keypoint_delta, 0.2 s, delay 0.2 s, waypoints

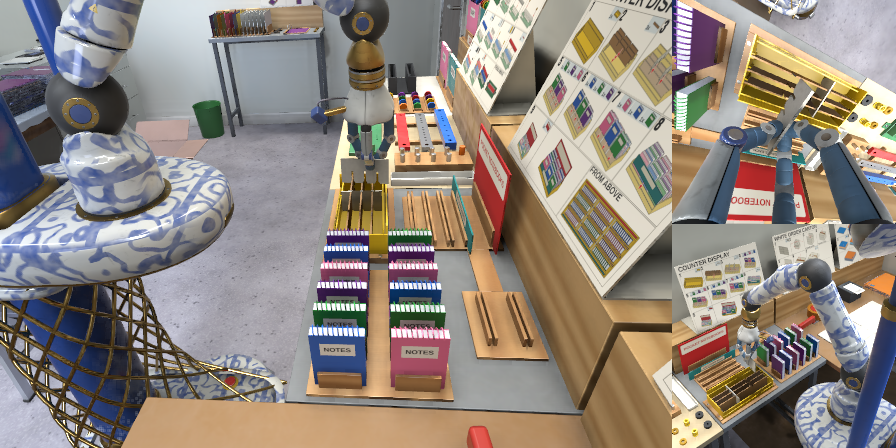R 44 337 722, 3 99 12, 19 -13 97, 0, tips 0 -10 146, 5 3 146, -5 3 146. Base. Camera 507, -3 55 83, 100 6 0

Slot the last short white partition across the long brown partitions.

R488552519495505471495498528t500524485i473484475m528483474 B500500500
